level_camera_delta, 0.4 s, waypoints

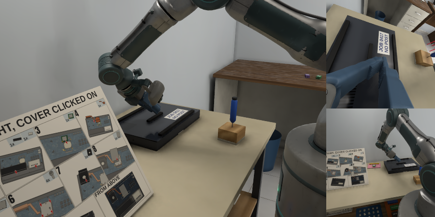R -31 381 1010, 52 71 48, 76 -13 -64, 0. Base. Camera 471, 0 35 94, 100 1 0

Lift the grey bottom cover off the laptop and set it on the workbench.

R494502529503479494501
